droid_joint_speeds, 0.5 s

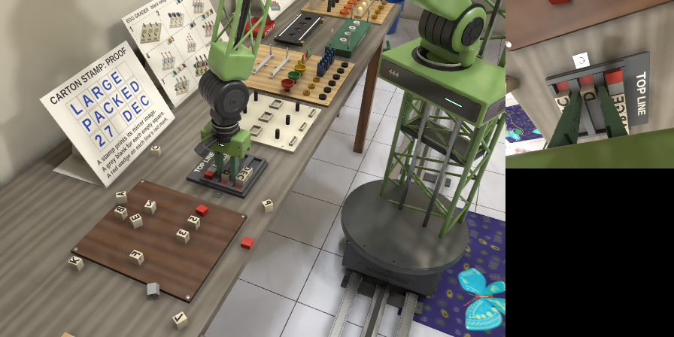R joints 6 48 115 0 17 -33, 779 -78 844, 0 0 -100, 46 -89 0, 29. Torso joints 708. Base. Camera 1262 670 1611, -46 -61 -64, -80 60 0

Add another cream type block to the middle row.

[-0.01, -0.05, -0.18, 0.00, 0.24, 0.62, 0.72, 0.000, 0.000, 0.000, 0.000]
